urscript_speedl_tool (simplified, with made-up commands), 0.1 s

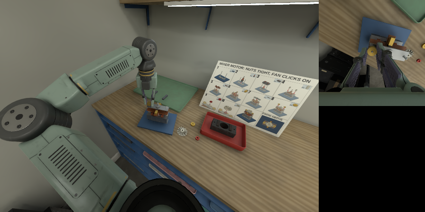R -53 347 423, 0 100 0, 100 0 -6, 22. Base. Head 3 42. Camera 1350, 0 67 74, 100 0 0

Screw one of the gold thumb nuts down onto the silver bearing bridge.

speedl(in_tool([0.004, 0.008, 0.001, -0.01, 0.01, 2.25]), a=5)
rq_move(227)
set_base([0.000, 0.000, 0.00])
set_head([0.00, 0.00])
